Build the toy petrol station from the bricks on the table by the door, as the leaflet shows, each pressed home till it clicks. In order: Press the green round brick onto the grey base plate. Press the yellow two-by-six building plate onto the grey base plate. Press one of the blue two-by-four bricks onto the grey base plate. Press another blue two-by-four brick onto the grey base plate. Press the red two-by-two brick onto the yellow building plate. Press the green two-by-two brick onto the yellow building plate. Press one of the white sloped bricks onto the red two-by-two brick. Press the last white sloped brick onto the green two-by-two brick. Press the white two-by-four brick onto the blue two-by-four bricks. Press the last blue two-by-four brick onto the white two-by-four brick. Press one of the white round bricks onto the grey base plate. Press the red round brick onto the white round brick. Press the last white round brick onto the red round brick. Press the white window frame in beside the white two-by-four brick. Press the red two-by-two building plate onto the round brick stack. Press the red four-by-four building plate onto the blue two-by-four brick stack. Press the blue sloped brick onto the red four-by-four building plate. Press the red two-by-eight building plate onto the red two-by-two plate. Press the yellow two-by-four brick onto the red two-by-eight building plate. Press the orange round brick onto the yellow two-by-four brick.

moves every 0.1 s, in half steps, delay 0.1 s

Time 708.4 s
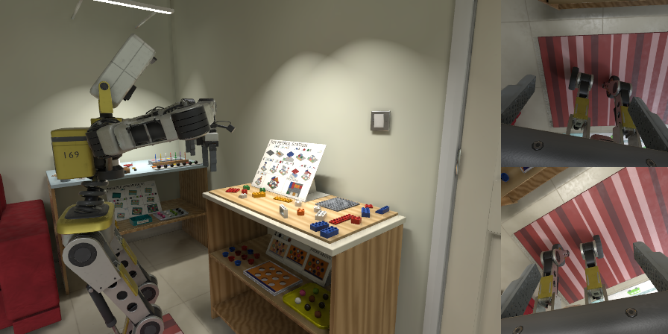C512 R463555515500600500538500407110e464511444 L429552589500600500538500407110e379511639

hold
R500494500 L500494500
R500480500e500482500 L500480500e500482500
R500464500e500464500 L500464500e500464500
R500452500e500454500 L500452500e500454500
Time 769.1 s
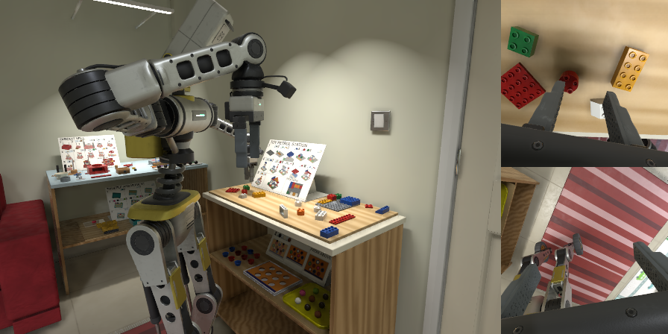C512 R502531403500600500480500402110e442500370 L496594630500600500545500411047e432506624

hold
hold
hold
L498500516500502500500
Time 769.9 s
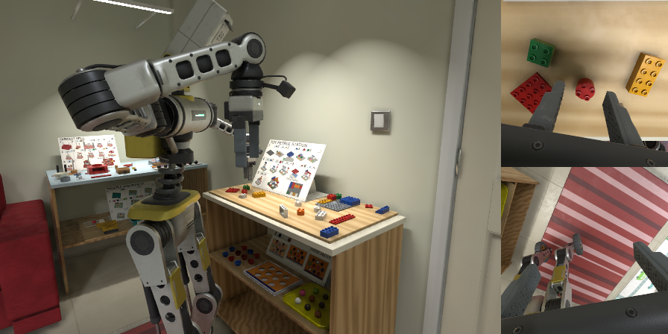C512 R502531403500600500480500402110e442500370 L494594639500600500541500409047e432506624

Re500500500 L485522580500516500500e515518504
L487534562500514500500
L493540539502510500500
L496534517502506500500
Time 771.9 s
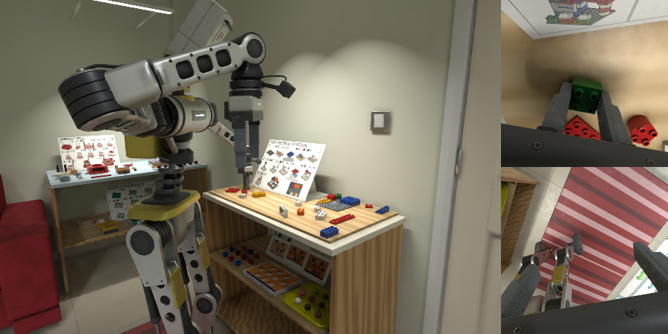C512 R502531403500600500480500402110e442500370 L491609655500600500530500405031e440511626

L518448462500494500500e475484495
L534446433500492500500e481486496
L548456412500492500500
L556468399498492500500
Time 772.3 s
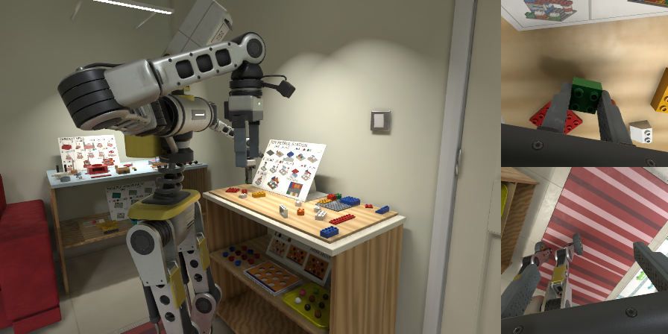C512 R502531403500600500480500402110e442499370 L498598642500600501534500406031e437508625

L564478394498492500500
L568486395500490500500
L572490399500490500500e568510510
L581492402498490500500e586512508
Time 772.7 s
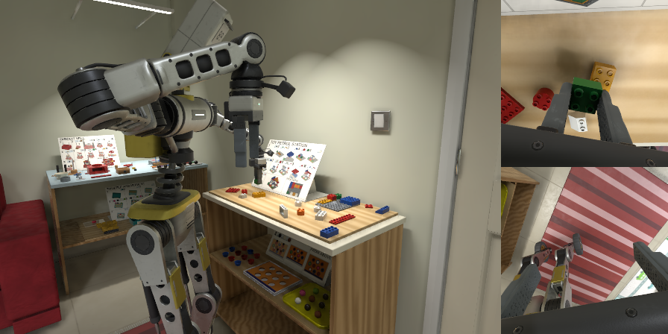C512 R502531403500600500480500402110e442500370 L512595620500600501541500409031e447508627

L588494409498490500500e601510502
L595498416500490500500e612506495
L600500426500490500500
L605500433500492500500
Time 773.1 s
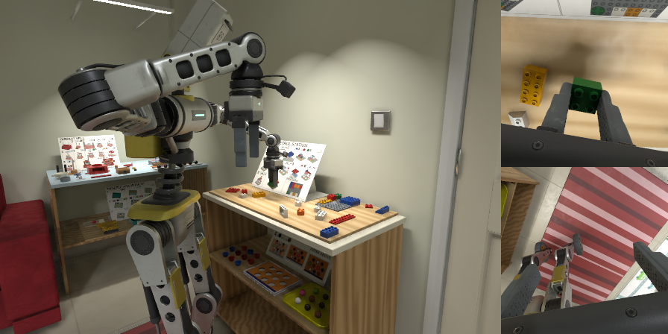C512 R502531403500600500480500402110e442500370 L531594601500600500547500412031e471509626

L612500442500492498500
L615500450500490498500
L618502458500490500500
L620504461500492498500e605506433
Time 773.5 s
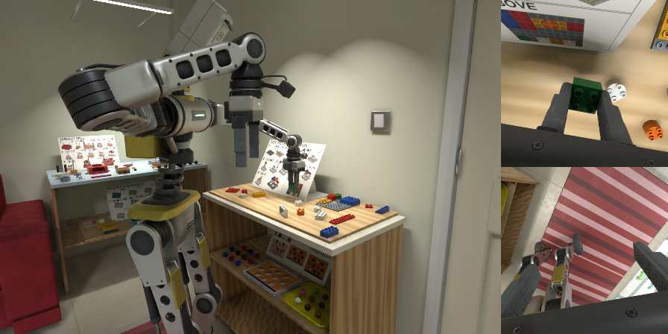C512 R502531403500600500480500402110e442500370 L556594590499600500553501415031e495510616

L619512468500492498500e601512421
L615520472500490498500e590524413
L588536479500492498500e571534419
L557544489500496498500
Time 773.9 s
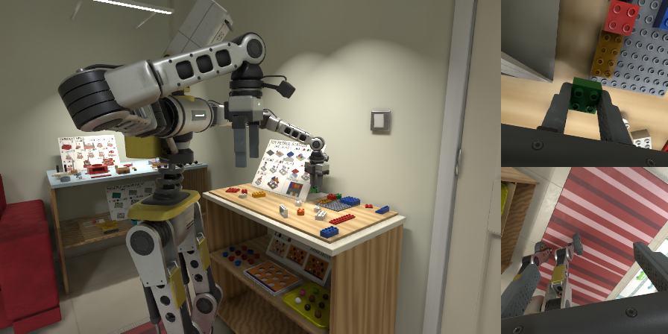C512 R502531403500600500480500402110e442499370 L579599583499600499559500419031e514515598

L528540499502498498500
L508528503
hold
hold
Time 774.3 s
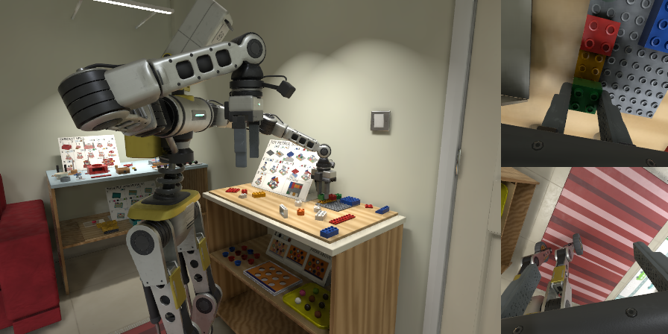C512 R502531403500600500480500402110e442499370 L582605583500600500559500420031e517519593

L500500500
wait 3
L500504500500500502500
L500510500
L500510500500500502500
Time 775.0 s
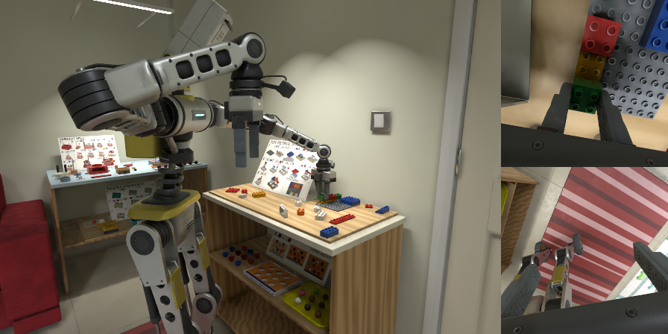C512 R502531403500600500480500402110e442499370 L582606583500600500559500420031e518520592

L500508500
L500506500
L502506502
L500514502
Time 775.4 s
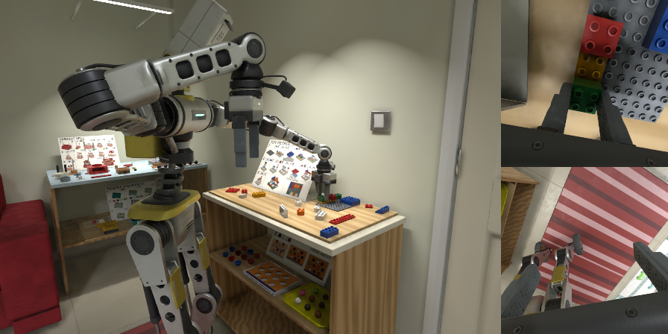C512 R502531403500600500480500402110e442499370 L582607583499600500559501420031e518521591

L500522502
L500522502
hold
hold
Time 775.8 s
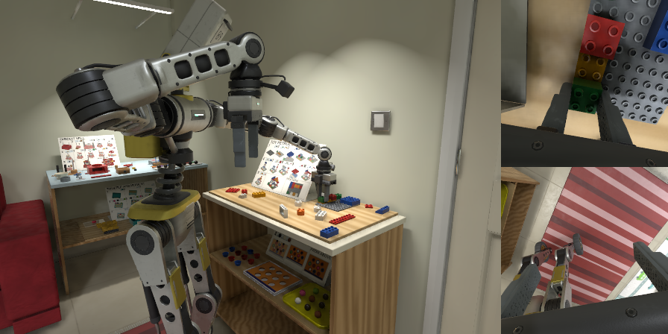C512 R501531403500600500480500402110e442499370 L582608583499600500560500420031e518522590

L500510502
L500502502500500502510
L500500500
hold
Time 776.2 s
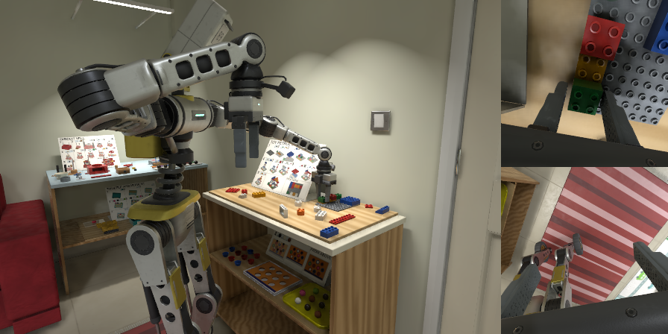C512 R502531403500600500480500402110e442500370 L582608583499600500560501420041e518522590

hold
L500496502
L500480502
L496460502500496500500
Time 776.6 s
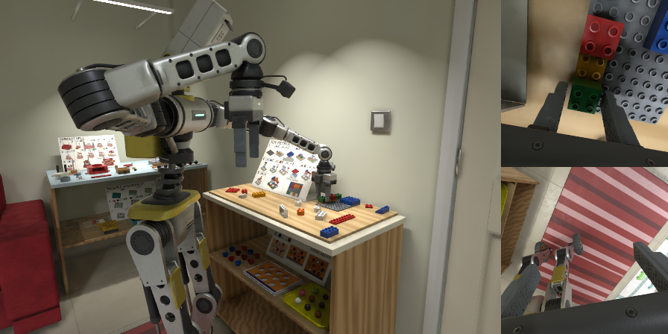C512 R502531403500600500480500402110e442499370 L582607583498600500559501420041e518522590

L473450509500482500500
L444452519500464500500
L417470528500452500500e433456583
L397490532500448500500
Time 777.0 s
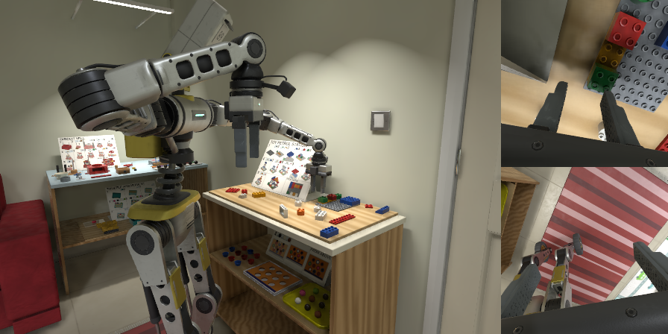C512 R502531403500600500480500402110e442500370 L572597587499600500576501435041e509512605

L387502534500446500500
L387502536500444500506
L389500535500444500500
L389500535498444500500
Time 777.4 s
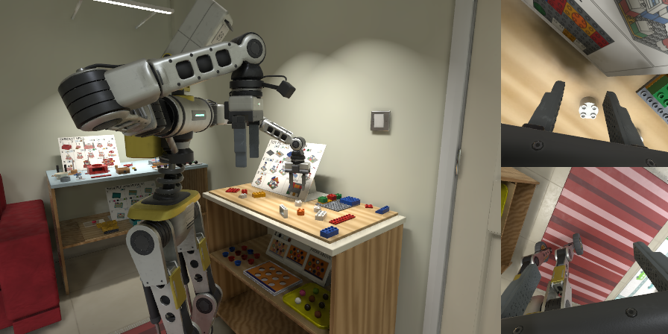C512 R502531403500600500480500402110e442500370 L548597594500600500595500470047e489510620

L389500535498446502500
L389500535500446502500
L389502535500446502500
L389502535500446500500e383498512
